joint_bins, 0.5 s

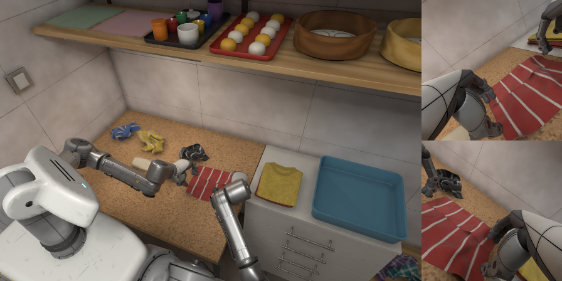R joints 17 24 -30 118 11 -77 36, 601 -155 862, 12 11 -99, 98 17 14, 49, tips 13 19 134, 26 83 136, 7 83 135, -11 43 71. L joints 54 44 -86 120 9 -73 99, 581 56 861, 13 -11 -99, -98 10 -14, 49, tips 13 -18 134, 25 -83 136, 7 -84 136, -11 -44 71. Torso joints 747. Base. Camera -28 -374 1806, 64 33 -69, 41 -91 -5

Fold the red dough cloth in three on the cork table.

134 128 117 128 131 99 126 120 128 128 128 128 128 128 128 128 128 128 128 128 137 117 122 131 159 106 123 120 128 128 128 128 128 128 128 128 128 128 128 128 129 128 128 128
